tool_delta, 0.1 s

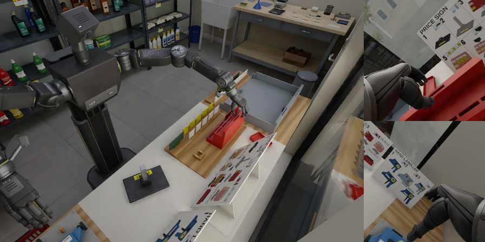R -358 534 223, 0 100 0, 78 0 -62, 81, tips 13 -10 103, 18 89 104, 3 90 105, -11 90 102, -24 88 86. L 319 751 816, 11 99 -9, -77 14 62, 36, tips 12 -15 104, 18 -64 106, 3 -63 105, -10 -64 102, -23 -66 92. Base. Camera 937, 1 70 71, 100 -2 0

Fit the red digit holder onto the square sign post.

L501501500500500500501t500501500i500500500l500500500
